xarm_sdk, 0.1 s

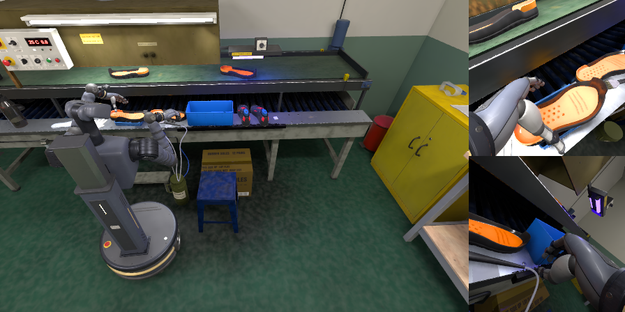R 494 -319 852, 35 -36 -87, 60 -62 50, 20, tips 15 29 125, 21 64 125, 4 64 125, -13 64 122, -28 67 110. L 643 70 892, -15 -36 -92, -96 28 4, 96, tips 15 25 116, 21 -116 118, 4 -118 118, -13 -117 116, -28 -112 96. Base. Camera -899 -588 1754, 73 -8 -68, -11 -99 0
right.set_servo_cartesian([493.8, -319.0, 851.9, 150.0, 0.1, 44.3])
right.set_gripper_position(173)
right.move_thumb(15.1, 29.3, 124.6)
right.move_index(20.9, 63.8, 125.2)
right.move_middle(4.1, 63.8, 125.2)
right.move_ring(-12.6, 64.4, 121.8)
right.move_little(-27.5, 66.7, 109.5)
left.set_servo_cartesian([643.2, 70.3, 892.5, 177.3, -22.7, -105.1])
left.set_gripper_position(850)
left.move_thumb(15.3, 25.4, 115.9)
left.move_index(21.0, -115.9, 118.0)
left.move_middle(4.0, -118.3, 118.3)
left.move_ring(-12.7, -117.5, 115.6)
left.move_little(-28.4, -112.3, 96.3)
base.move(0.0, 0.0, 0.0)

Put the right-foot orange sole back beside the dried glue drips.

right.set_servo_cartesian([493.8, -318.9, 851.9, 150.0, 0.1, 44.3])
right.set_gripper_position(170)
right.move_thumb(15.4, 29.5, 124.5)
right.move_index(21.1, 63.8, 125.0)
right.move_middle(4.3, 64.1, 125.2)
right.move_ring(-12.1, 64.1, 121.3)
right.move_little(-27.6, 66.8, 109.5)
left.set_servo_cartesian([642.5, 63.2, 877.1, 178.7, -20.9, -105.6])
left.move_thumb(15.3, 20.8, 117.6)
left.move_index(21.0, -111.9, 120.0)
left.move_middle(4.0, -113.3, 121.3)
left.move_ring(-12.7, -113.4, 117.5)
left.move_little(-28.5, -110.1, 97.8)
